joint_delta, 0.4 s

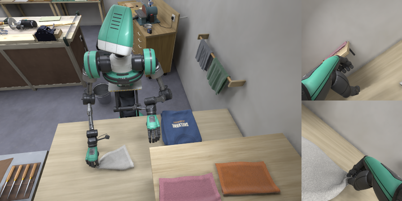R joints 16 17 -15 87 2 -43 21, 594 -220 40, 29 -2 -96, 96 0 29, 0, tips 11 38 124, 21 50 125, 1 53 128, -13 47 122, -28 49 109. L joints 26 24 -21 122 4 -76 30, 551 158 289, 44 -1 -90, -90 1 -44, 55, tips 15 -12 125, 21 -82 125, 4 -82 125, -13 -82 122, -28 -85 110. Torso joints 320. Base. Camera 952 91 1126, -63 9 -77, 12 99 2

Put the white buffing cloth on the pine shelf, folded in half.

R504471490498463490514500t507531486i498482491m504487494r500501500l500501500 L501500499500499499500501t500500500i500500500m500501500r500500500l500500500 B499477500
